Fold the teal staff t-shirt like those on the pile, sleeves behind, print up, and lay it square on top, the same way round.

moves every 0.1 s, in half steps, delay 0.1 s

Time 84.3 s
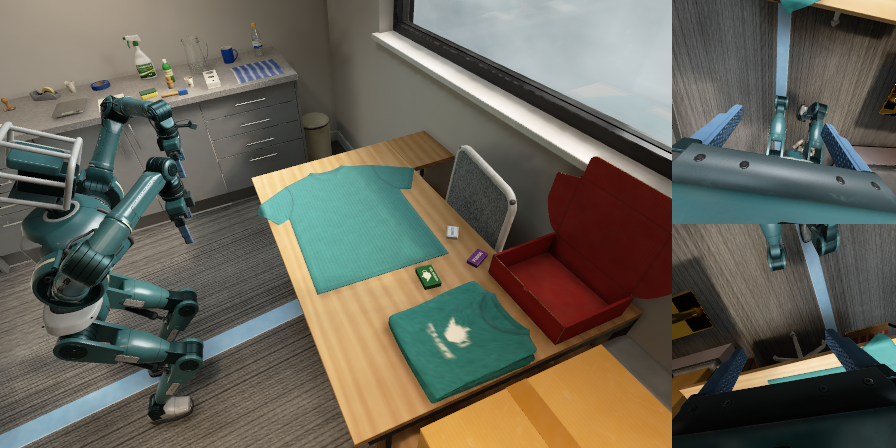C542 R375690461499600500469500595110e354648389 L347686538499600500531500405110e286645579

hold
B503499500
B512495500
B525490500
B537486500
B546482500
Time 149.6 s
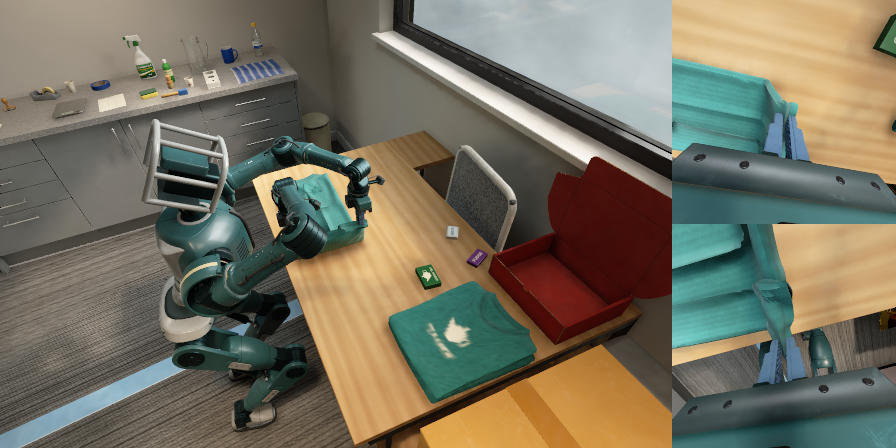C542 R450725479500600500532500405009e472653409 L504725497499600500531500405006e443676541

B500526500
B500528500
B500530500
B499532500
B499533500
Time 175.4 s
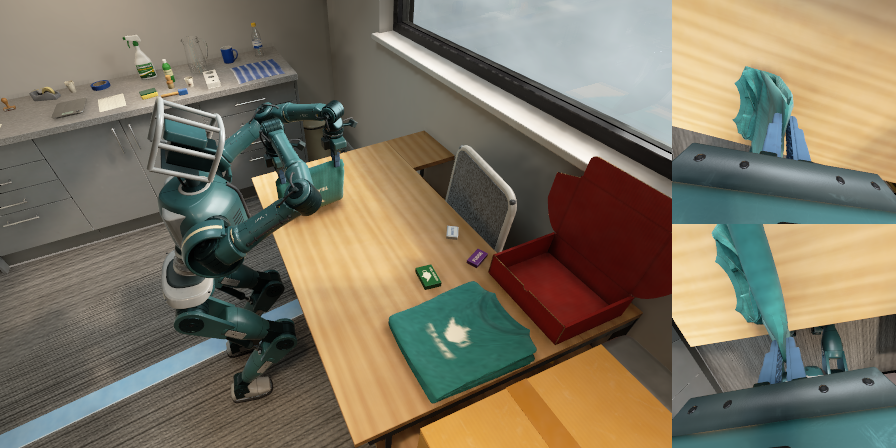C542 R436701530497600506539507408008e466664459 L484701552497600506540506409008e423665586

R506458488492490496500e480464497 L500458504494490496500e486474495
R506456488492488496500e472452491 L500456504492490496500e490482498
R509454486492488496500e470452491 L500454506490488496500
R511454484492488496500e470456493 L498454506492488496500
R513456484490488494500e470458493 L498454506492488496500
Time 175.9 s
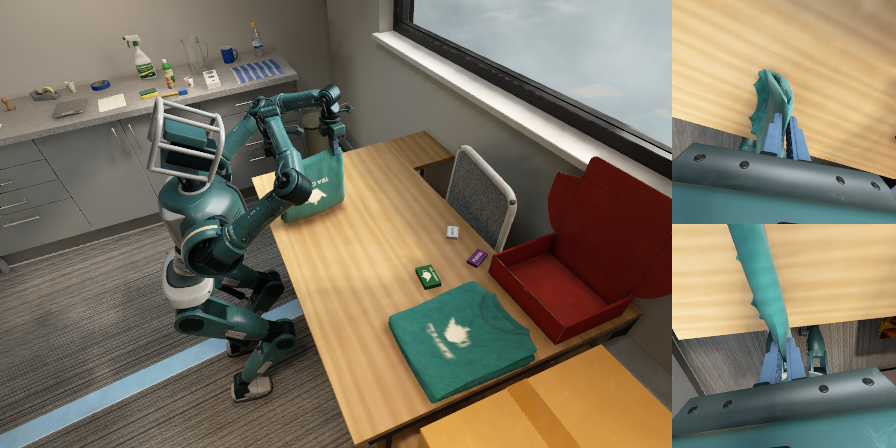C542 R438689527501600499548499412008e460654458 L484689554500600498549498413008e419658585

R513458484490486494500e468460495 L498456506490486494500
R513464484490484494500e470466493 L498464508490484494500
R515468483490484494500e472470491 L498470508492484494500
R517474481492484494500e474472489 L498474506492482494500
R519476481492482494500e476474487 L498476506492482494500
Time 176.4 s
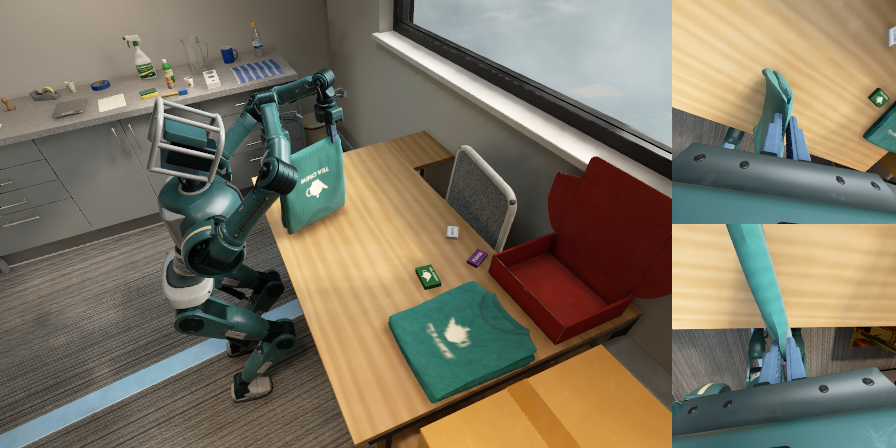C542 R442678522507599491560488421008e452643456 L483678556507599491560489421008e416655586

R521478481492480492500e476476487 L498478506492482494500
R523478481492480492500e476478487 L496480506492480494500
R523480481492480492500e479478485 L494480508492478492500
R525480481492480492500e479480483 L496480508494478492500
R527482481492478492500e479482483 L494482506494478492500
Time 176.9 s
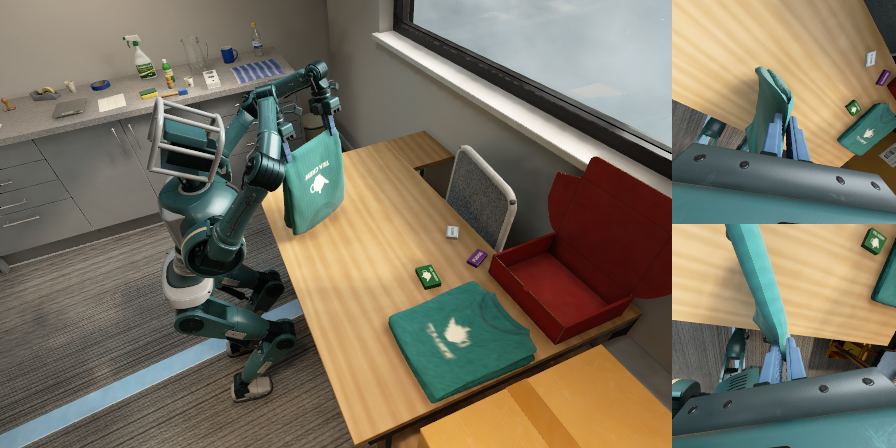C542 R448672517516598486572479434008e445637452 L482672557516598485572479434008e412653590

R529482479494476492500e481484481 L494484504494478492500
R529484481494476492500e481484479 L494484506494476492500
R529486483494478490500e483486481 L494484506494476492500
R531486483494478490500e493492482 L492484506494476492500
R533486483494476490500e501498480 L492486504494476490500
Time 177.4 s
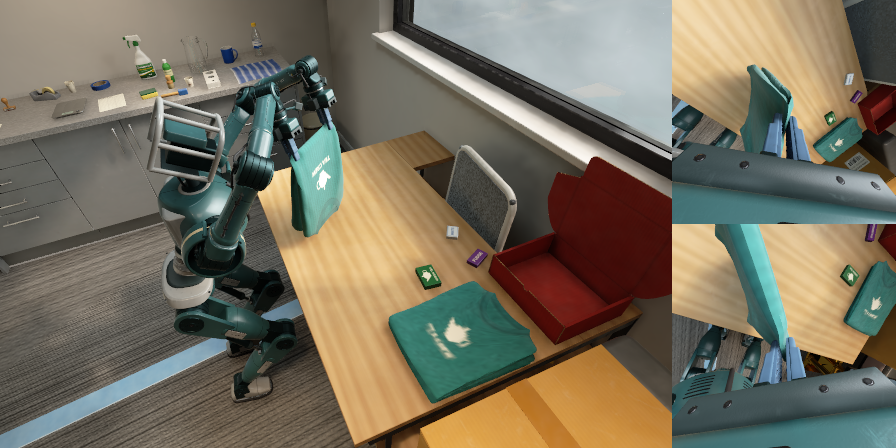C542 R455668512527595485582469452008e440632447 L481667559526595485583470453008e406651594

R535488483494476490500 L494486502496476490500
R533488485496476490500 L492488500496478490500
R532488487496476490500 L492488498496478490500
R532488487496478488500 L492488500496476490500
R532488489496478488500 L492488500496476490500
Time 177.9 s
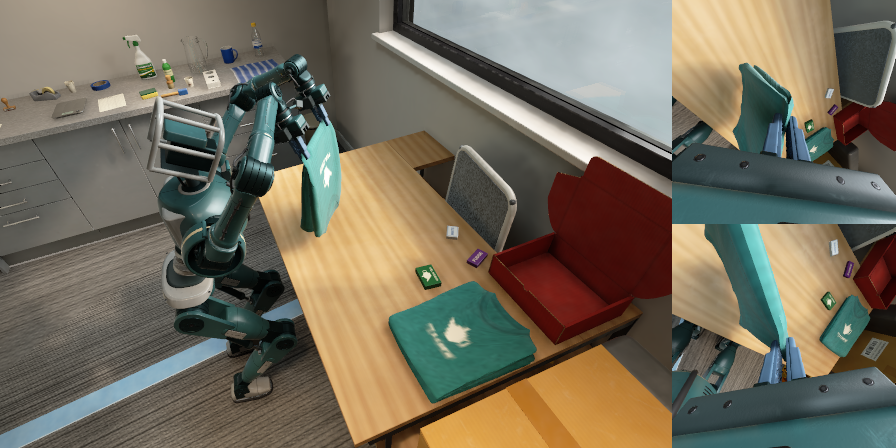C542 R465664508539591488588460474008e441633441 L479664559538592488588460474008e400649598

R532488489498478490500 L494488498498478488500
R532490491498478490500 L494490496498478488500
R534490491498478488500 L494490494498478490500
R532490493498480488500 L494490496498480490500
R532492493498480488500 L494490494500480488500
